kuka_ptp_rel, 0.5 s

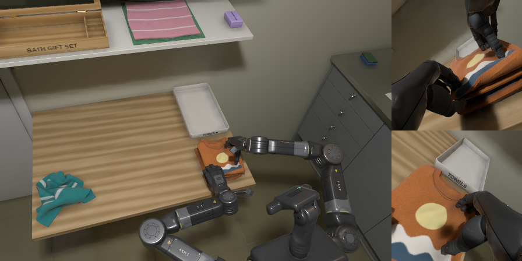R joints 126 24 -90 93 -108 78 -106, 629 -27 66, 0 10 -99, 100 -1 0, 83, tips 15 -3 125, 21 96 126, 4 96 125, -13 97 122, -28 96 107. L joints 108 43 -81 135 27 -89 86, 555 93 54, 50 -9 -86, -86 5 -51, 22, tips 15 -29 125, 21 -66 126, 4 -66 126, -12 -65 122, -27 -67 110. Torso joints 87. Base. Camera -48 537 1244, 56 -30 -77, -36 -93 9

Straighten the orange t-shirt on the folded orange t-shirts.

R: GRIP(62.7)
R: SET_thumb({thumb_x 0.6, thumb_y 12.9, thumb_z 1.4})
R: SET_index({index_x 0.0, index_y -7.2, index_z 0.7})
R: SET_middle({middle_x 0.2, middle_y -6.5, middle_z -0.3})
R: SET_ring({ring_x 0.1, ring_y -5.7, ring_z -0.1})
R: SET_little({little_x 0.7, little_y -4.2, little_z 2.2})
L: GRIP(19.6)
L: SET_index({index_x 0.1, index_y 1.8, index_z -1.0})
L: SET_middle({middle_x -1.0, middle_y 0.8, middle_z -0.2})
